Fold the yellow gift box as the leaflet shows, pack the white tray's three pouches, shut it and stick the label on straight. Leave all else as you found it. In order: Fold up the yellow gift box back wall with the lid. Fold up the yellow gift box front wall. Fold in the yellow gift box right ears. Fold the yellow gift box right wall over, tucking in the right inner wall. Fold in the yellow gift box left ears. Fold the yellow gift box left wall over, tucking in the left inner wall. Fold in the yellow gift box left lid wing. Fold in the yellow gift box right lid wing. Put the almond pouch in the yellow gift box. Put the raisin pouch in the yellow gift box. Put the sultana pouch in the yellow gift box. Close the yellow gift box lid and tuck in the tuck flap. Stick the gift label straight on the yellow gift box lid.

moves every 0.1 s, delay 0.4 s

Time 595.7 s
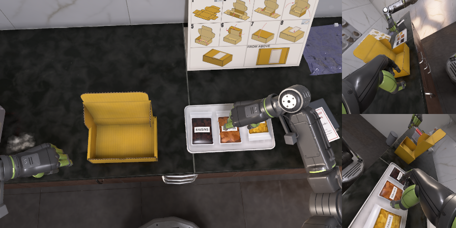C571 R556729318499600500400499495041t515508625i515585625m506544574r490540566l479539560e604698255 L421720284520598508409521464018t515476624i515431625m507456574r490460567l478461559e367665204

Rt500483499i505515499m498543547r497534553l499514542
Rt501485498i504510498m499553533r498561547l494550545
Ri503506499m500541513r499560523l492563526
Rm500523501r499531504l493548502
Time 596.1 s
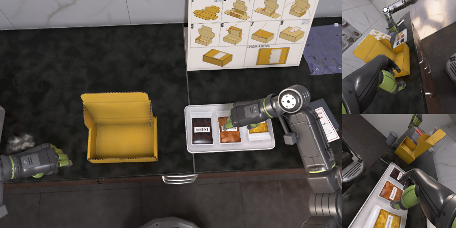C571 R556729318499600500400499495052t514502625i517594626m505545592r489538576l479537564e604698255 L421720284520598508409521464018t515476624i515431625m507456574r490460567l478461559e367665204

Rt500499500m500512500r500514498l499521494
Rl500509496
hold
R501500499t500505501i500494501m500495499r500497499l500498501
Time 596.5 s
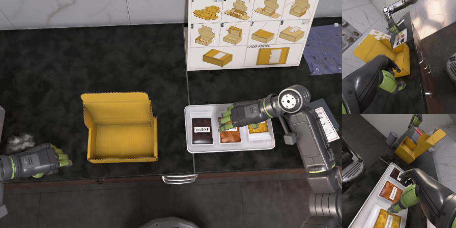C571 R556729318499600500400499495096t515488623i521605624m504597626r488598623l473590609e604698255 L421720284520598508409521464018t515476624i515431625m507456574r490460567l478461559e367665204

R500505500t500511501i500491501m500489499r500490500l500496502
R498511502t500508501i500492501m500495500r500495500l500496502
R497514503i500497500r500495500l500497501
R497514502t500506501i500496501m500498501
